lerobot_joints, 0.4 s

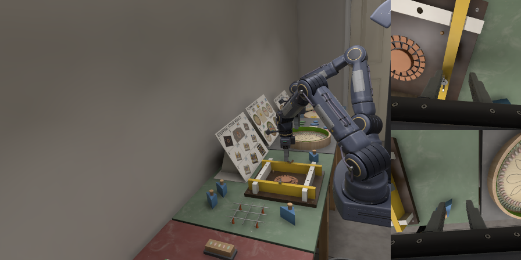R joints 30 10 22 106 -26 64 3, 392 -331 1017, 0 0 -100, -1 -100 0, 36. L joints -46 56 -5 84 -12 54 60, 412 -125 913, -1 0 -100, 15 -99 0, 46. Torso joints 524. Base. Camera 101 1275 1564, 49 -82 -30, -87 -48 -13
{"right_j1.pos": 30.2, "right_j2.pos": 9.8, "right_j3.pos": 21.8, "right_j4.pos": 106.2, "right_j5.pos": -26.3, "right_j6.pos": 63.9, "right_j7.pos": 3.1, "right_grip.pos": 32, "left_j1.pos": -46.0, "left_j2.pos": 56.2, "left_j3.pos": -5.0, "left_j4.pos": 84.4, "left_j5.pos": -12.4, "left_j6.pos": 54.0, "left_j7.pos": 59.8, "left_grip.pos": 42, "t1.pos": 524.1, "forward.pos": 0.0, "left.pos": 0.0, "turn_left.pos": 0.0}

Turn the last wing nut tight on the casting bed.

{"right_j1.pos": 30.2, "right_j2.pos": 9.8, "right_j3.pos": 21.8, "right_j4.pos": 106.2, "right_j5.pos": -26.3, "right_j6.pos": 63.9, "right_j7.pos": 3.1, "right_grip.pos": 32, "left_j1.pos": -47.0, "left_j2.pos": 52.7, "left_j3.pos": -5.6, "left_j4.pos": 91.4, "left_j5.pos": -13.0, "left_j6.pos": 50.5, "left_j7.pos": 60.9, "left_grip.pos": 42, "t1.pos": 524.1, "forward.pos": 0.0, "left.pos": 0.0, "turn_left.pos": 0.0}
